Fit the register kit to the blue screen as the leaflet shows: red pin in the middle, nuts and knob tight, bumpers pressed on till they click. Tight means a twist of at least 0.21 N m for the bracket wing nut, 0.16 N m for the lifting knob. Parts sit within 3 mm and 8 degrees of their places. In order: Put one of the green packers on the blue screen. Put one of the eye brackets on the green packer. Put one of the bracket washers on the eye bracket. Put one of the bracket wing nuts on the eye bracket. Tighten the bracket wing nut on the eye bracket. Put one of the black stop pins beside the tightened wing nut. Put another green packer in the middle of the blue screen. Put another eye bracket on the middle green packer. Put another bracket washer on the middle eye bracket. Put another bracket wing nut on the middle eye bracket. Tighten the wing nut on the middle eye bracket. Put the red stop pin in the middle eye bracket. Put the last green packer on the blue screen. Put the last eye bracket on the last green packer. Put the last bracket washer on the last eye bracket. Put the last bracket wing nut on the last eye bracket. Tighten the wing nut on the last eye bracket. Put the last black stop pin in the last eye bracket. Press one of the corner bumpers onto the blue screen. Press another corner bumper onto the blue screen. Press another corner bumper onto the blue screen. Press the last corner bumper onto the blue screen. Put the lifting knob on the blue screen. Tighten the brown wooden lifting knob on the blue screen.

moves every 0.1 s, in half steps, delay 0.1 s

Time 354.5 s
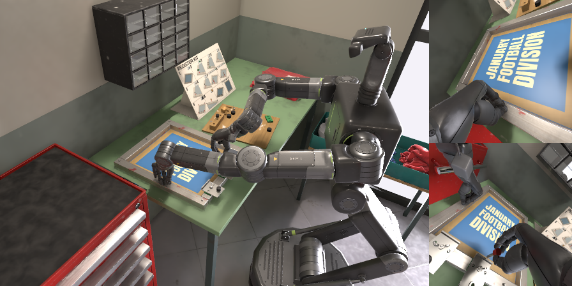C538 R518716504500600500413500549009t515533624i524558626m507557625r490543556l478542551e565670567 L467736481505599484534484407000t513453622i521456623m505451623r488449622l472412610e540673441

R535504478e492486488
R530502481e492476490
R528502483500500500500e494482491
R523502484e494486489
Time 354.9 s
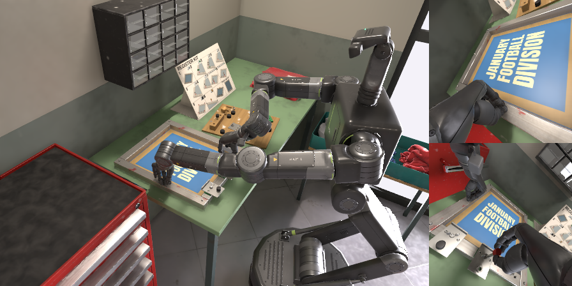C538 R526716500499600501413499549009t515533624i524558626m507557625r490543556l478542551e563668565 L467736481505599484534484407000t513453622i521456623m505451623r488449622l472412610e540673440

R521504486e494488489
R514502489e494484491
R510502492e495484493
R507504495e497490493
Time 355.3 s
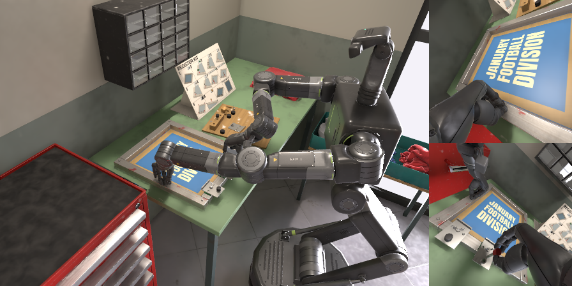C538 R530716497499600501413498549009t515533624i524558626m507557625r490543556l478542551e562666563 L467736481505599484534484407000t513453622i521456623m505451623r488449622l472412610e540673440

R503504496
R498510500
R496514499
R496516501
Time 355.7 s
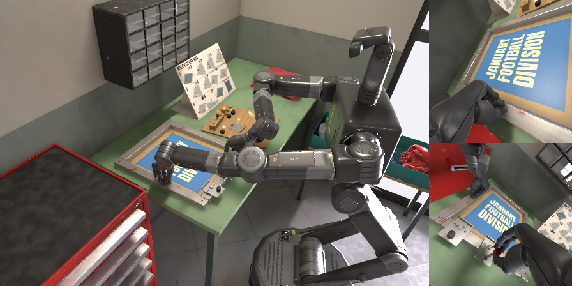C538 R531717497499600501413499549009t515533624i524558626m507557625r490543556l478542551e562665562 L467736481505599484534484407000t513453622i521456623m505451623r488449622l472412610e540673440

R496514501
R496510501
hold
hold
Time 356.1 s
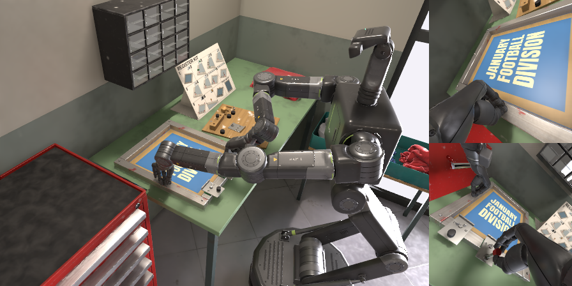C538 R531720497499600501413499549009t515533624i524558626m507557625r490543556l478542551e562666562 L467736481505599484534484407000t513453622i521456623m505451623r488449622l472412610e540673440

R496502499500500500500
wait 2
R496504501
R496508501
R496510501
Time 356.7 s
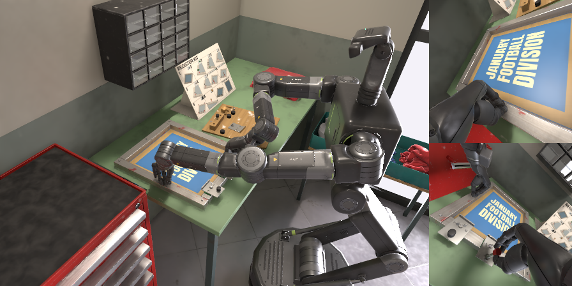C538 R531720496498600501413498549009t515533624i524558626m507557625r490543556l478542551e562666562 L467736481505599484534484407000t513453622i521456623m505451623r488449622l472412610e540673440

R496508501
hold
hold
hold
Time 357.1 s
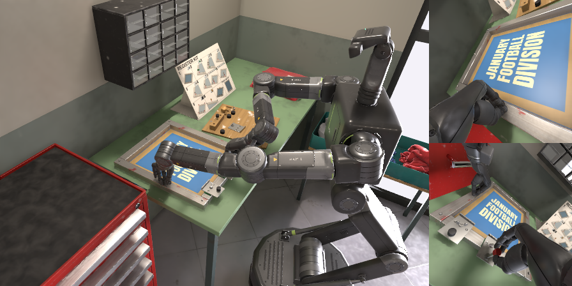C538 R531721497498600501413498549009t515533624i524558626m507557625r490543556l478542551e562667562 L467736481505599484534484407000t513453622i521456623m505451623r488449622l472412610e540673440

R494510501
R494520501
R496526499
R496526499
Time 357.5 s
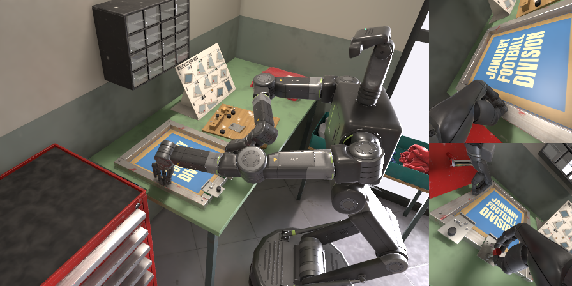C538 R531723497498600501413498549009t515533624i524558626m507557625r490543556l478542551e562668562 L467736481505599484534484407000t513453622i521456623m505451623r488449622l472412610e540673440

R496526499
R496526501
R496524501
R496524501
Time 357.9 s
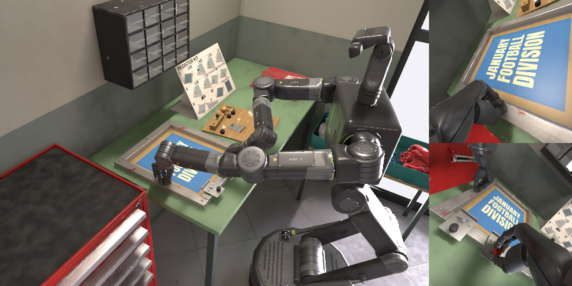C538 R531728496498600501413498549009t515533624i524558626m507557625r490543556l478542551e563671562 L467736481505599484534484407000t513453622i521456623m505451623r488449622l472412610e540673440

R496520501
R496514501
hold
hold
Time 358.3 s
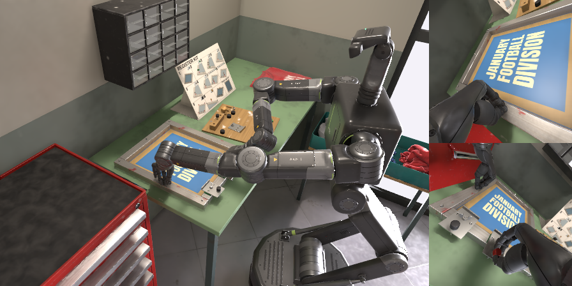C538 R531731496498600501413498549009t516533624i524558626m507556625r490543556l478542551e563673561 L467736481504599484534484407000t513453622i521456623m505451624r488449622l472412610e540673440

Rt501508497i499495498m499499499
Rt500503499i500498499m500499500
Rt500499500i500501500m500501500
Rt500499500i500502500m501502500
Rt500499500i500502500m500503500
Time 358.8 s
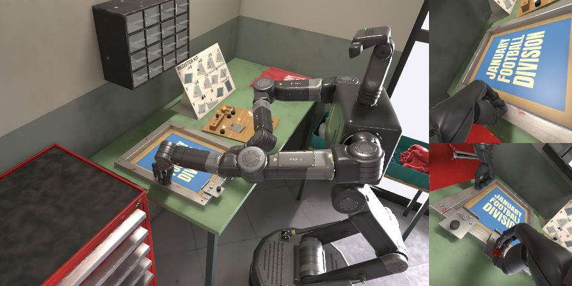C538 R531731496498600501413498549012t515531624i524559626m506557625r490543556l478542551e563673561 L467736481504599484534484407000t513453622i521456623m505451623r488449622l472412610e540673440

Rt500498500i500503500m500503500
Rt500497500i500503500m500503500
hold
Rt500499500i500502500m500502500r500500501
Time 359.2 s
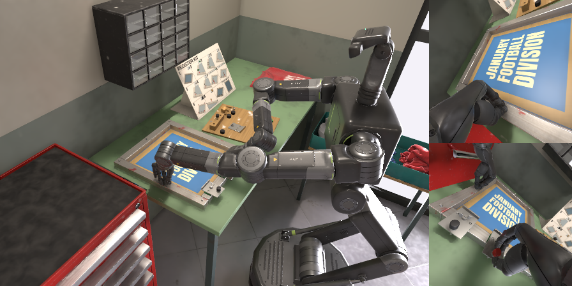C538 R531731497498600501413498549018t515528624i524562625m506560625r490543556l478542551e563673561 L467736481505599484534484407000t513453622i521456623m505451623r488449622l472412610e540673440

R494498501t500501500i500503500e498490500
R494492501
R494486501i500503501
R496482499t500501500
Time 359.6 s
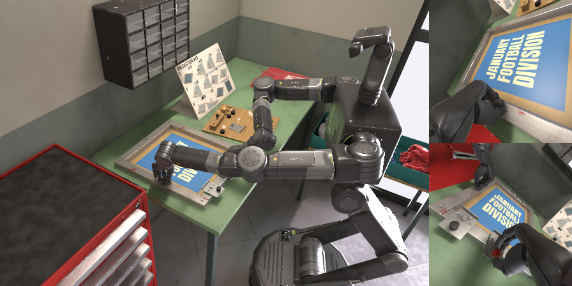C538 R531730497498600501413498549019t515529624i524564625m506562625r490542557l478542551e563672561 L467736481505599484534484407000t513453622i521456623m505451623r488449622l472412610e540673441

R496470499i500500501
R496460499i500499500m500502500r500500502l500499501
R496468501l501498505
R496486501i500499499r500498506l500499504
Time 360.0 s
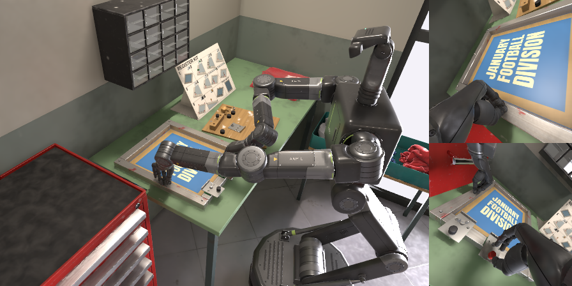C538 R531724496498600501413498549019t515529624i524564626m506563625r490542558l478541552e563669562 L467736481505599484534484407000t513453622i521456623m505451623r488449622l472412610e540673441

Rl500499503
Rr500500504l501498503
Rr500500502l501498503
Rt500499500i500502501
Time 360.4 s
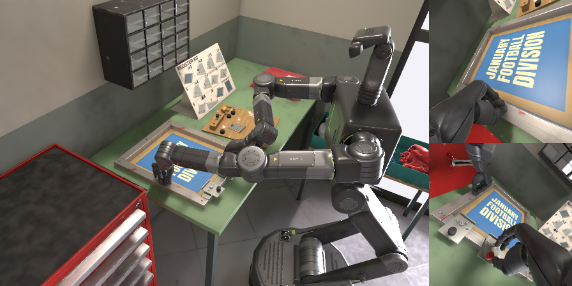C538 R531723497498600501413498549019t515529624i524564625m506564625r490541563l479539557e563668562 L467736481505599484534484407000t513453622i521456623m505451623r488449622l472412610e540673441

Rt499491502i499513503m499493496l500500501
Rt499476502i496527502m499482477r500500501
Rt500465499i493535498m499480461l500501501
Rt501468497i494529496m501489458r500500502
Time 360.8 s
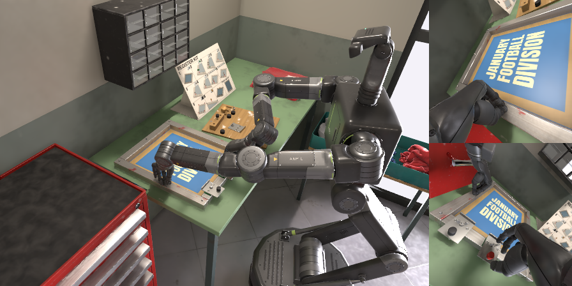C538 R531723497498600501413498549037t514515627i522583628m504550611r490541565l479538558e563668562 L467736481505599484534484407000t513453622i521456623m505451623r488449622l472412610e540673441

Ri495516496m501497476
Rt500491498m500499490l500500501
Rm500500496
hold
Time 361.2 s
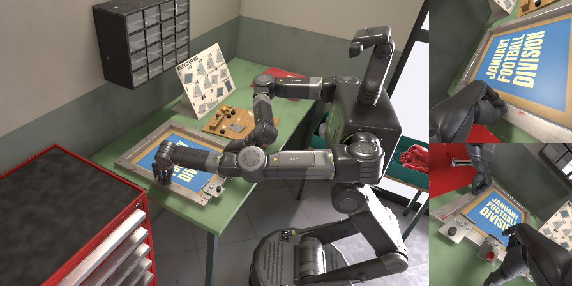C538 R531723497498600501413498549071t515488623i516605624m506543577r490541566l478539559e563668562 L467736481505599484534484407000t513453622i521456623m505451623r488449622l472412610e540673441

hold
R503502527500496500500t500503501i499491502
R512502555500490500500t500508501i499486501
R524502596500484500500t500511501i500484497e541482606
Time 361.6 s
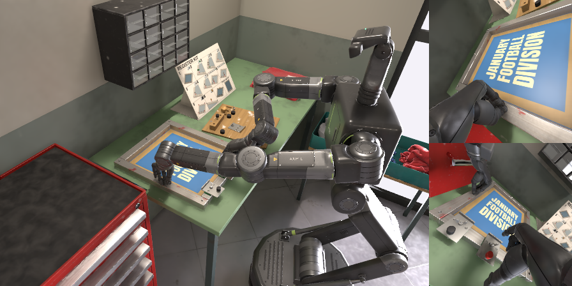C538 R532723499498600501412498548067t515489624i515600625m506543575r490541566l478539560e563668563 L467736481505599484534484407000t513453622i521456623m505451623r488449622l472412610e540673441

R534500621500480498500t500512500i500488492e564476633
R542500639500478498500t500510497i501489485e591474652
R547500646498476498500t500510491i501489486e619476652
R549502646498476498500t500513483i501491490e644474648
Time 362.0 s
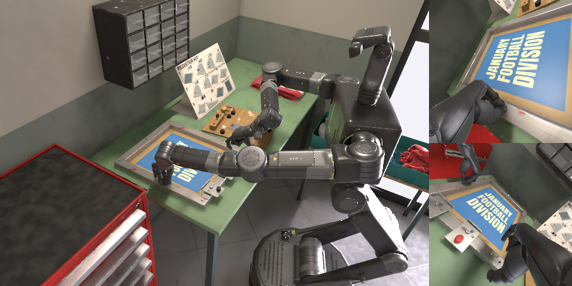C538 R539723522498600501407498536043t515505623i516581614m506543575r490541566l478539560e574665586 L466736481505599484534484407000t513453622i521456623m505451623r488449622l472412610e540673441

R551500646500476498500t500510485i500497496e668476632
R553502645500476498500t500509490i500498499e688476612
R554502643500476498500t500504502i501493499m500500498r500500499l501501499e705478589
R556500641500478498500t500500499i500499500m500500499r500499500l501500500e714480562
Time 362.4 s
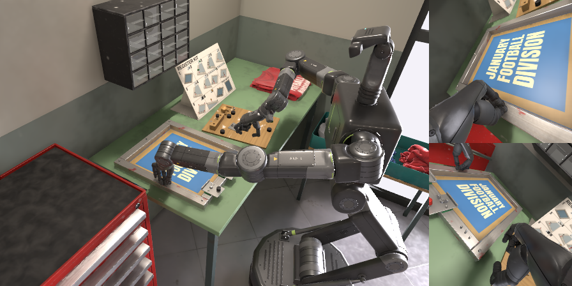C538 R550723550499600500402499520027t516518607i516575607m506543575r490541566l478539560e605660612 L467736481504599484534484407000t513453622i521456623m505451623r488449622l472412610e540673440

R560500642500478498500t500503499i500498500e718486532
R562500640500478498500t501510495i501494498m500500498r500500498l500500498
R564500641500478500500t501500499i500502501m500500501r500501500l500501500
R569500640500476500500t501498500r500501500l500500501e669492468
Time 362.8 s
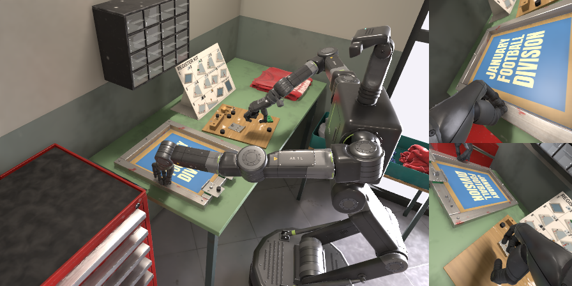C538 R563723577500600500400500505017t516524606i517569606m506543573r490540565l479539558e645657620 L467736481504599484534484407000t513453622i521456623m505451624r488449622l472412610e540673440

R569500638500476500500t500496501r500500501e643494458
R568500631500476498500e608494460
R567504625502476498500e576492466
R558518601502480498500e552496475
